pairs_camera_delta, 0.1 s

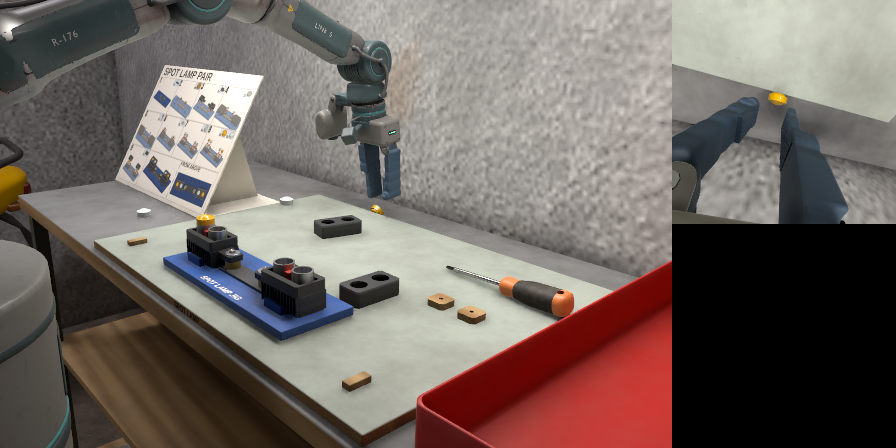R 79 -65 1235, 12 92 38, -61 -24 75, 32. Base. Camera 362, 0 -95 -30

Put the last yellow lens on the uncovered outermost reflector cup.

position x=+1 y=+4 z=+3 rotation rx=+0.3 ry=-0.1 rz=-0.4 | base forward=+0 left=+0 turn_left=+0.0
